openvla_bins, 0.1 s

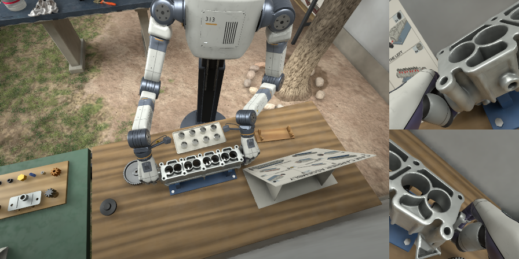R -173 214 868, -1 48 88, 24 85 -47, 0, tips 17 44 123, 22 52 126, 7 46 124, -12 47 122, -27 50 110. L 233 153 950, -7 65 75, -30 -73 61, 0, tips 17 -43 120, 21 -55 122, 5 -32 107, -8 -28 79, -19 -31 75. Base. Camera 950, 1 -49 -87

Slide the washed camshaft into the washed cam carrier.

127 128 127 128 128 128 0 128 128 128 128 128 128 128 128 128 128 128 128 128 128 128 128 128 128 128 128 128 0 128 128 128 128 128 128 128 128 128 128 128 128 128 128 128 128 128 128
